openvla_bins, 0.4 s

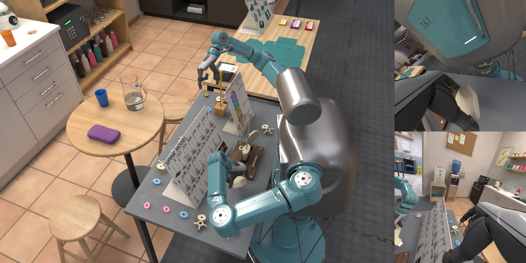R 56 -228 1450, 18 93 31, -89 29 -36, 53, tips 15 0 124, 15 93 125, 6 44 74. L 194 232 1416, 8 75 65, -84 41 -37, 55, tips 15 2 126, 16 -93 126, 6 -45 63. Base. Camera 1988, -4 -70 -71

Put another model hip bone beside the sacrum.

128 128 128 128 128 128 142 128 128 128 128 128 128 128 128 128 134 96 137 78 113 48 107 128 128 128 128 128 128 128 128 128 128 128 128
